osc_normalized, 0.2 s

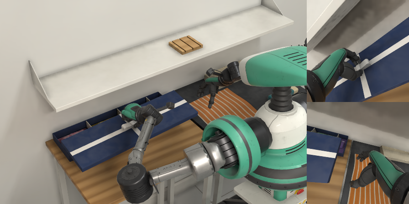R 534 -106 901, 0 34 -94, 97 -24 -9, 81, tips 15 -2 124, 24 95 125, 6 95 125, -10 40 66, -21 39 60. L 551 251 923, 32 -1 -95, -95 -2 -32, 21, tips 15 -31 124, 24 -66 125, 6 -66 125, -10 -43 56, -22 -41 51. Base. Camera -701 983 2119, 67 -44 -60, -55 -83 0

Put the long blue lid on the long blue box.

[0.000, 0.000, 0.000, 0.000, 0.000, 0.000, -0.69, 0.000, 0.000, 0.000, 0.000, 0.000, 0.000, 0.000, 0.000, 0.000, 0.000, 0.000, 0.000, 0.000, 0.000, 0.000, 0.213, -0.020, -0.076, -0.002, -0.020, 0.002, 0.88, 0.000, 0.000, 0.000, 0.000, 0.000, 0.000, 0.000, 0.000, 0.000, 0.000, 0.000, 0.000, 0.000, 0.000, 0.000, 0.000, 0.000, 0.000]
